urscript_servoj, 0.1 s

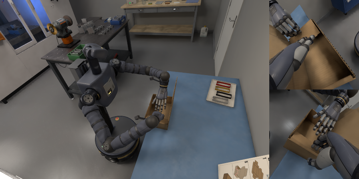R joints 56 35 -35 90 94 -92 -47, 533 -144 913, 0 11 -99, 0 99 11, 31, tips 15 24 124, 21 70 126, 4 70 126, -12 70 122, -28 73 109. L joints 65 27 -51 92 86 -89 -35, 520 57 898, 0 7 -100, 2 100 7, 30, tips 57 -103 75, 26 -144 97, 5 -153 102, -18 -145 97, -40 -122 85. Torso joints 589. Base. Camera 691 -714 1783, -33 66 -67, 93 34 -12
servoj([0.9842, 0.6174, -0.6190, 1.5788, 1.6380, -1.5997, -0.8129]) # right
rq_move(171) # right
set_thumb([0.015, 0.024, 0.124]) # right
set_index([0.021, 0.070, 0.126]) # right
set_middle([0.004, 0.070, 0.126]) # right
set_ring([-0.012, 0.070, 0.122]) # right
set_little([-0.028, 0.073, 0.109]) # right
servoj([1.1314, 0.4659, -0.8913, 1.6051, 1.5074, -1.5509, -0.6023]) # left
rq_move(175) # left
set_thumb([0.057, -0.103, 0.075]) # left
set_index([0.026, -0.144, 0.097]) # left
set_middle([0.005, -0.153, 0.102]) # left
set_ring([-0.018, -0.145, 0.097]) # left
set_little([-0.040, -0.122, 0.085]) # left
set_torso([0.589])
set_base([0.000, 0.000, 0.0000])

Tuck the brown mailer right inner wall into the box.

servoj([0.9834, 0.6168, -0.6211, 1.5767, 1.6366, -1.6009, -0.8141]) # right
rq_move(172) # right
set_middle([0.005, 0.069, 0.126]) # right
set_ring([-0.012, 0.071, 0.122]) # right
servoj([1.1031, 0.4168, -0.9372, 1.5964, 1.4356, -1.5050, -0.5711]) # left
rq_move(176) # left
set_thumb([0.057, -0.104, 0.074]) # left
set_index([0.027, -0.143, 0.097]) # left
set_ring([-0.018, -0.145, 0.098]) # left
set_base([0.000, 0.000, 0.0001])
